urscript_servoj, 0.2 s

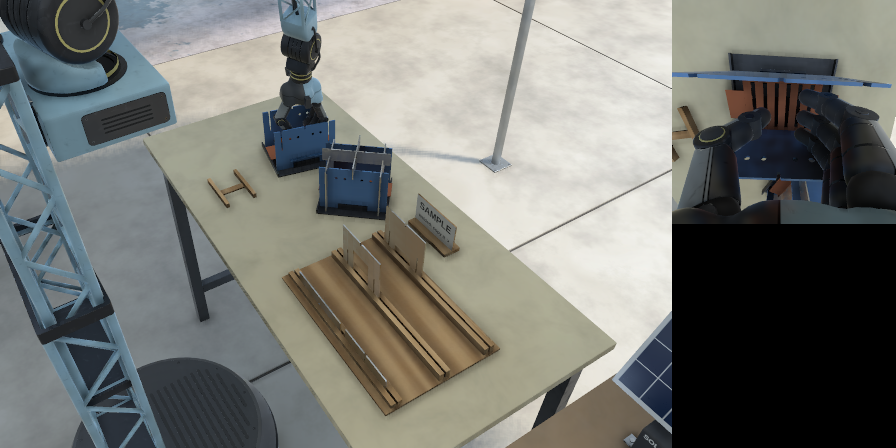R joints -16 72 9 95 -11 10 43, 653 288 944, 2 13 -99, 97 -23 0, 35, tips 0 -30 176, 30 28 178, 0 28 178, -30 27 178. Torso joints 897. Camera -106 -1020 1940, 41 61 -67, 83 -56 0
servoj([-0.2826, 1.2551, 0.1562, 1.6571, -0.1990, 0.1704, 0.7492])
rq_move(197)
set_thumb([0.000, -0.030, 0.176])
set_index([0.030, 0.028, 0.178])
set_middle([0.000, 0.028, 0.178])
set_ring([-0.030, 0.027, 0.178])
set_torso([0.897])

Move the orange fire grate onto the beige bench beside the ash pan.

servoj([-0.2869, 1.2941, 0.1507, 1.6300, -0.1979, 0.1532, 0.7457])
set_thumb([0.000, -0.031, 0.176])
set_index([0.030, 0.027, 0.179])
set_ring([-0.030, 0.028, 0.178])
